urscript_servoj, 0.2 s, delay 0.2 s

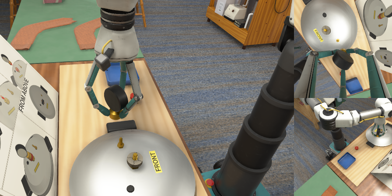R joints 84 20 -94 79 -95 82 -59, 546 14 996, 0 0 -100, 47 -88 0, 23, tips 0 -19 198, 17 9 199, -13 8 198. Torso joints 492. Camera 659 434 1380, -32 -72 -62, -94 34 8
servoj([1.4642, 0.3515, -1.6484, 1.3774, -1.6559, 1.4361, -1.0251])
rq_move(222)
set_thumb([0.000, -0.019, 0.198])
set_index([0.017, 0.009, 0.199])
set_middle([-0.013, 0.008, 0.198])
set_torso([0.492])

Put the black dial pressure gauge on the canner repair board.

servoj([1.4580, 0.5742, -1.6490, 1.4467, -1.6568, 1.4227, -1.1239])
rq_move(243)
set_thumb([0.000, 0.000, 0.192])
set_index([-0.009, -0.008, 0.187])
set_middle([0.008, -0.005, 0.189])
